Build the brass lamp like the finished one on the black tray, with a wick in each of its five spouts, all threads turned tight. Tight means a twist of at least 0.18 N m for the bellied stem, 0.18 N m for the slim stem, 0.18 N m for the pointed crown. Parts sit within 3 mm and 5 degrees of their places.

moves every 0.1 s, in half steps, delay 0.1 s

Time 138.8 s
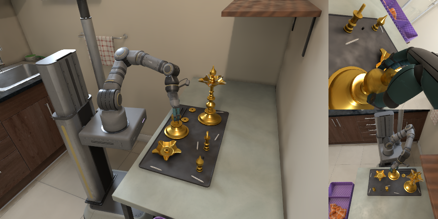C532 R507640451501600500493500400041t511513604i520566605m506566605e441589524

hold
hold
R500500497500500500500
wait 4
R500500497
hold
hold
hold
R500500497501492501500t502505500i499499500m500497500
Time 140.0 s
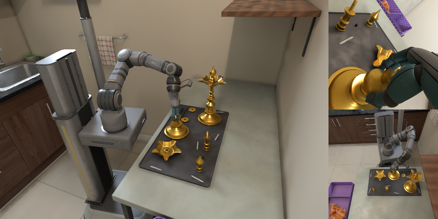C532 R507640451500600499487500401041t512512605i520566606m506566605e445591524

R500502497501478501500t500501500i500499500m500499500
R501502499501440501500t500499500i500501500m500501500
R500502500500402500500t500499500i500502500m500502500
R500500500500374500500t499498500i500503500m500503500
R500498500500364500500t499498500i500503500m500503500
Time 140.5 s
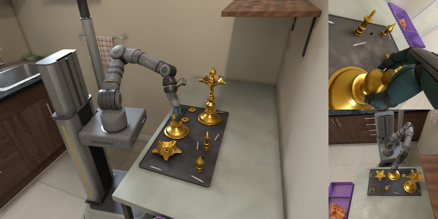C532 R507640451500600500534500406045t513510605i520568606m506569605e433580519

R501498499500364500500
R501502499499368499500t500499500m500501500e422398326
R500506497499372499500
R497508497499374501500m500499500
R498508496499372501500
